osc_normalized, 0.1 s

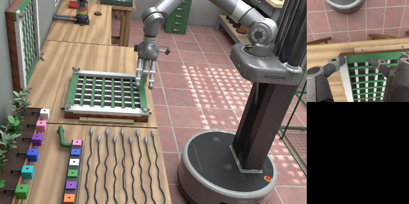R 618 97 853, 1 5 -100, 11 99 5, 68, tips 0 -48 171, 30 122 159, 0 43 173, -30 124 157. Base. Camera 805 1473 1600, -15 -83 -54, -99 9 13

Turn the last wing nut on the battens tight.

[0.064, 0.023, -0.001, -0.004, -0.004, 0.058, 0.16, 0.000, 0.007, -0.002, 0.000, 0.000, 0.000, 0.000, 0.000, 0.000, 0.000, 0.000, 0.000, 0.000, 0.000, 0.000]
